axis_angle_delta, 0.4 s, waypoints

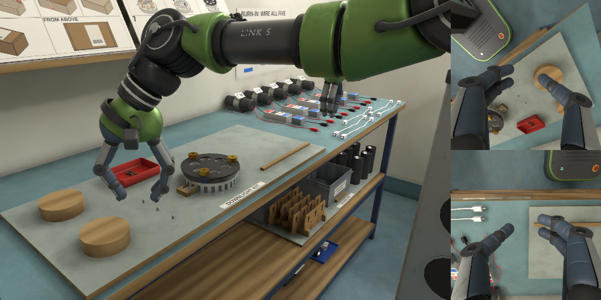R 302 -426 132, -1 0 -100, -8 100 0, 36, tips 0 -27 146, 12 26 147, -12 26 147. L 299 294 153, 1 0 -100, 67 74 0, 37, tips 0 28 145, 12 -26 146, -12 -26 146. Base. Camera -129 582 425, 60 -71 -38, -76 -65 0

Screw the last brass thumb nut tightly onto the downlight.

done
